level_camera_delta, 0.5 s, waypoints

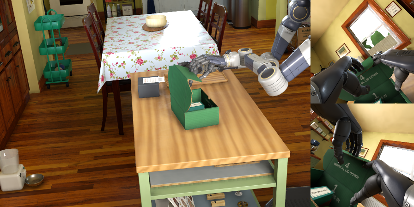R 81 719 1877, -55 48 -68, -38 -87 -31, 96, tips 16 -10 124, 23 104 125, 6 109 125, -10 40 66, -21 39 60. L 139 669 1829, -74 67 -12, 66 75 11, 51, tips 15 -13 125, 21 -78 125, 4 -81 125, -13 -81 122, -28 -83 109. Base. Camera 866, -3 40 91, 100 7 0

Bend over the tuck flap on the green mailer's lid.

R501508500500500499478t498513500i501485501m501481501l499500499 L500488507502492491498t500500500i500498501m500506499r500500500l500500500 B500500500
